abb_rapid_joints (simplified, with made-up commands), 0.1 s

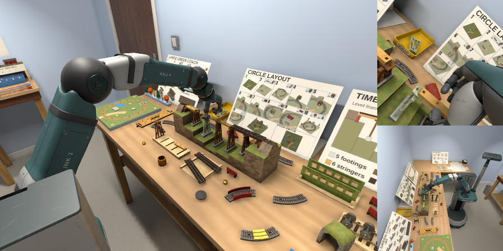R joints 75 30 81 33 6, 252 -630 139, 6 2 -100, 19 -98 -1, 18, tips 17 24 107, 17 71 108, 7 43 74. Torso joints 537. Base. Camera -361 -154 562, 74 -43 -51, -53 -84 -7
MoveAbsJ [74.6,29.5,81.1,32.7,5.8], v10, fine, tool0;
g_MoveTo 18.1;
Set_thumb [16.5,24.0,106.6];
Set_index [16.8,70.6,107.7];
Set_middle [6.5,43.5,73.9];
Set_torso [536.9];
Set_base [0.0,0.0,0.0];

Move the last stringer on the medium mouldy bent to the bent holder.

MoveAbsJ [74.8,29.9,82.0,31.0,5.5], v80, fine, tool0;
Set_thumb [16.2,23.5,107.1];
Set_index [16.6,70.7,107.9];
Set_middle [6.5,43.5,74.0];
Set_base [-0.2,0.0,0.0];
